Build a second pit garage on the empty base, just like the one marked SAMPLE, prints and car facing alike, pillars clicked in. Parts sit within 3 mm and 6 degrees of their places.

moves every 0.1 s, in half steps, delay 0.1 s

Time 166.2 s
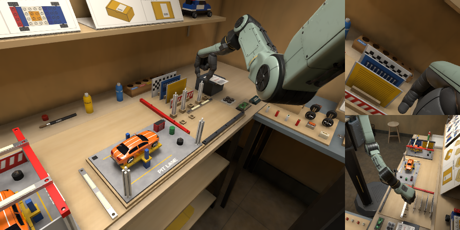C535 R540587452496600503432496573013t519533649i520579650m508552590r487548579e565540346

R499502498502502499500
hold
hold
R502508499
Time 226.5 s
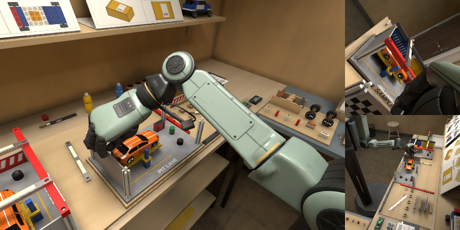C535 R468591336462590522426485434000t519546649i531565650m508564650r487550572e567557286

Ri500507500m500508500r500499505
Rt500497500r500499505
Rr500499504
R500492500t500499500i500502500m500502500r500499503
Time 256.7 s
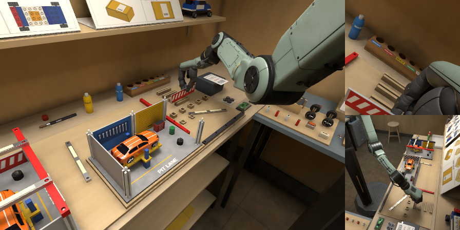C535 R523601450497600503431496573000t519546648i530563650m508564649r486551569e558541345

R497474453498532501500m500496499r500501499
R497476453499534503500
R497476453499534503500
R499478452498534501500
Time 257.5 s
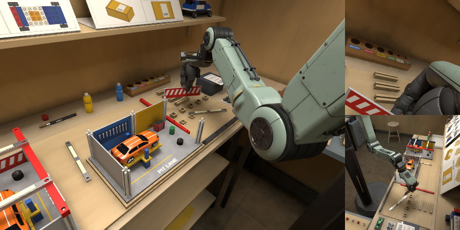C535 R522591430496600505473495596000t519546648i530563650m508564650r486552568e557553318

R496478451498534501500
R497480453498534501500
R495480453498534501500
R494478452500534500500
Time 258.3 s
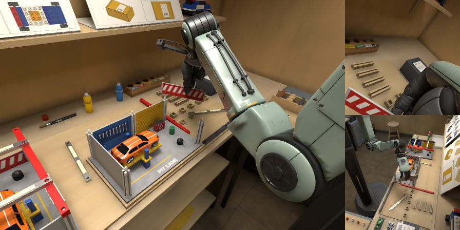C535 R520580409496600507527494596000t519546648i530563650m508564650r486552568e557556303

R495478453498534501500
R494480452499534498500
R494482452499534498500
R495486453498534501500
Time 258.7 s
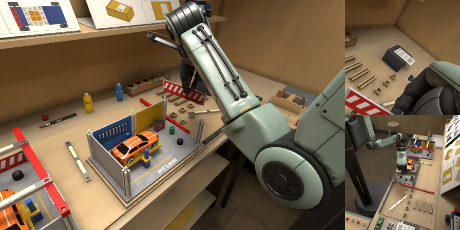C535 R520575397498600510554493584000t519546648i530563650m508565650r486552568e556556301

R496494460498528501500
R496504469497522499500
R498518481497514499500
R499524494
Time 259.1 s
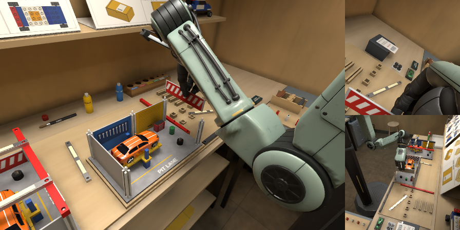C535 R519574389499599510570493571000t519546648i530563650m508565650r486552568e554556301

R499516498
R500506500
hold
hold
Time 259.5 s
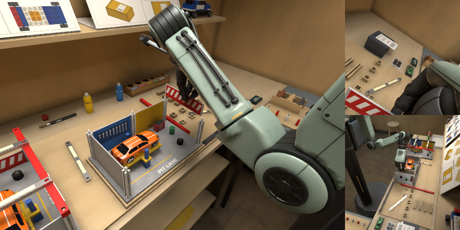C535 R519577388499600510570494571000t519546648i530563650m508565650r486552568e555556300

hold
R500502500496502497500
R500504500496502495500
R500504500498502496500
R500506500
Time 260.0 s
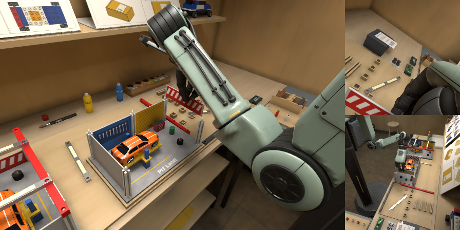C535 R519578388501600508571494570000t519546648i530563650m508565650r486552568e554556301

R499508498
R499510498
R500510500
R500510500
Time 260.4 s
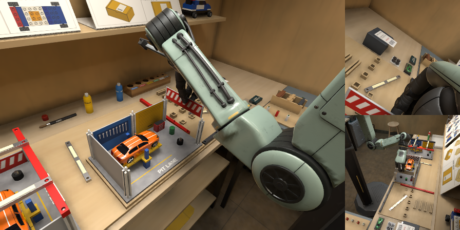C535 R519580388502600508571493570000t519546648i530563650m508565650r486552568e554556301

R500506500
hold
hold
hold
hold
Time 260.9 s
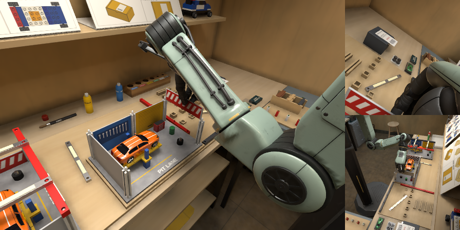C535 R519581388502600508571493570000t519546648i530563650m508565650r486552568e554556300

R500502500
R502506499
R502510499
R500510500
R500510500
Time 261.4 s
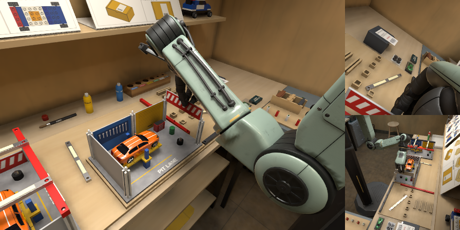C535 R519582388502600508571493570000t519546648i530563650m508565650r486552568e555556300

R500510500
R500506500
R500502500
hold
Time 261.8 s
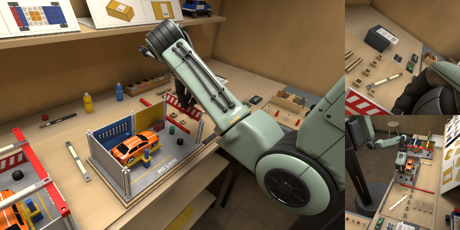C535 R519584388502600508571493570000t519546648i530563650m508565650r486552568e555556299

hold
R500518500t501508497i499495498m500497498
R500536500t501506498i499496498
R502546499t501505499m500498499
R500546500t501505499i500497499
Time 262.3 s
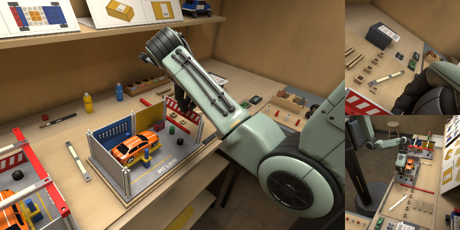C535 R519590388502600508571493570000t519545648i530563650m508564649r486552568e556557299

R500548500t500504499m500499500r500499501
R500548500r500499502
R500546500i499497499r500499503
R500542500i499498499
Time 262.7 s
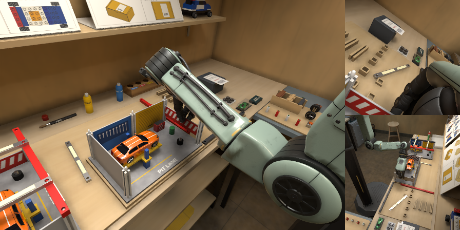C535 R519600388502600507571493570000t519545648i531563650m509565650r486551569e557557297

R500534500t500503499r500499502
R502524499
R500512500t501503499
hold
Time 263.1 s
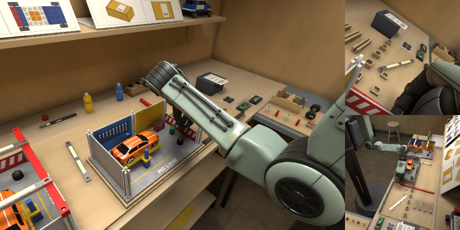C535 R520607388502600508571493570000t519545648i530563650m509565650r486550572e558557296

Rr500500501
hold
Rt501502500
R500500500t500501500i500499500m500499500
Rt500499500i500501500m500501500r500500499
R500500500
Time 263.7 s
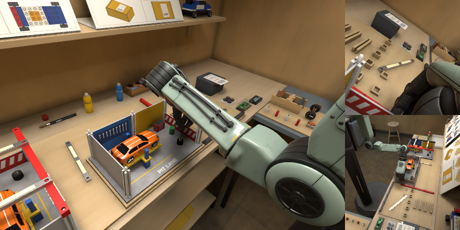C535 R519607388502600508571493570001t519544649i531563650m509565650r486550572e558557296

Rt500499500i500501500m500502500
Rt500499500i500502500
Rt500497500i500503500m500503500
Rt500495500i500507500m500506500r500499502
Ri500507500r500499505
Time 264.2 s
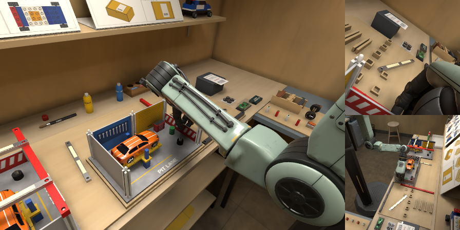C535 R519607388502600508571493570005t519543649i530566650m509567650r486550572e558557296

Rt500499500r500499506
R500492500t501500500m500502500r500500505
R500474500500498500500t501497500i500505500m500505500r500500503
R505460502500494500500t500494500i500507500m500507500r500500502
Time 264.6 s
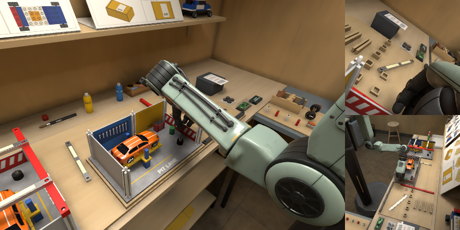C535 R519606388502600508571493570014t519539649i531572650m509573650r486549577e558557296

R519460507500482500500
R528468511500472500500
R533482513499466498500
R535492512499466498500
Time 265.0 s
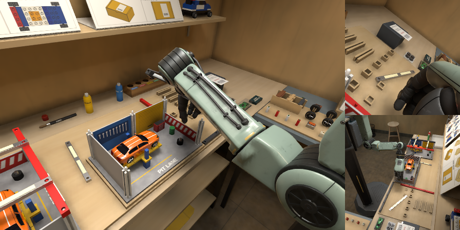C535 R524598390501600507559494580026t519534648i531579650m509579650r486549579e561557293

R535500512500466500500
R534504515500464500500
R536504514500464500500
R535504512502466499500
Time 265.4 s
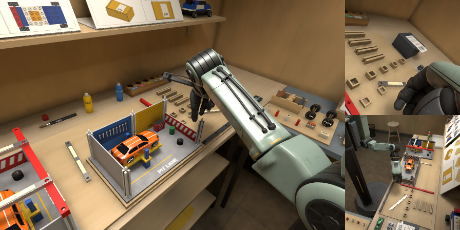C535 R531598393500600506535495594027t519534648i531579650m509579650r486549579e566557286

R534506515502466499500
R534506515500464500500
R536506514500464500500
R536506514502466499500
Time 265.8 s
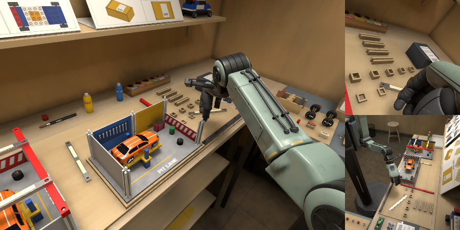C535 R539599396498600505508495600027t519533648i531579650m509579650r486549579e567557282

R536506514502466499500
R535506512499466498500
R534506515499466498500
R534506515501464497500
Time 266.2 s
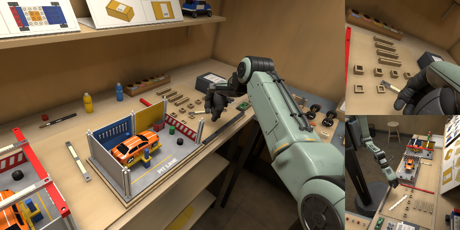C535 R546600399497600505482495598027t519533648i531579650m509579650r486549579e565557282

R536504514501464497500
R536506514499466498500
R534506515500466500500
R534508515500464500500
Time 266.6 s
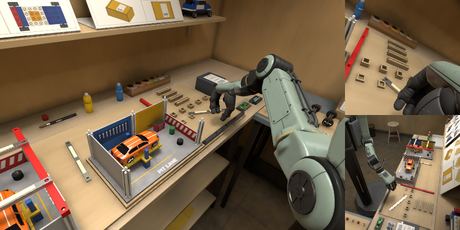C535 R554602403497600504456495590027t519533648i531579650m509579650r486549579e564557289

R536512514499464498500
R534518515499466498500
R531526514499468498500
R525532510499474498500
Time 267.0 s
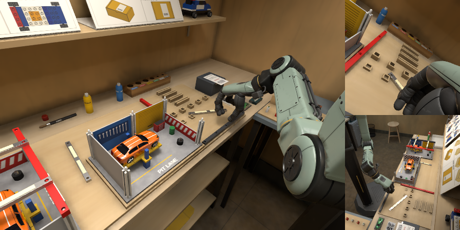C535 R561605406497600504433495574027t519533648i531579650m509579650r486549579e566557300

R516536506500486500500
R505530502500494500500
R502516499
hold
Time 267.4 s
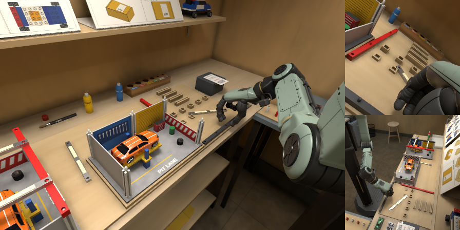C535 R564612407496600503426495567027t519533648i531579650m509579650r486549579e568556306

hold
R500510500501502497500
R499520498t500502500i500499500m500498500
R499524498500502500500t500505500i500496500m500495500
